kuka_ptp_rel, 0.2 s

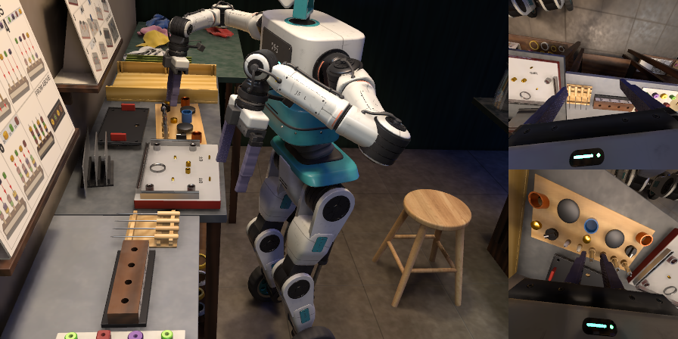R joints 64 78 -63 128 81 -88 45, 377 -330 107, 14 1 -99, -5 100 0, 35. L joints 71 77 -49 123 90 -102 44, 396 351 212, 21 0 -98, 0 100 0, 128. Torso joints 396. Base. Camera 746 1279 806, -35 -79 -51, -93 37 7

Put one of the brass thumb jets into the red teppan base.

R: PTP_REL {A1 -3.51, A2 3.49, A3 -1.81, A4 -0.92, A5 -0.80, A6 4.27, A7 -4.08}
L: PTP_REL {A1 -0.01, A2 0.07, A3 0.02, A4 0.05, A5 0.03, A6 0.03, A7 -0.01}
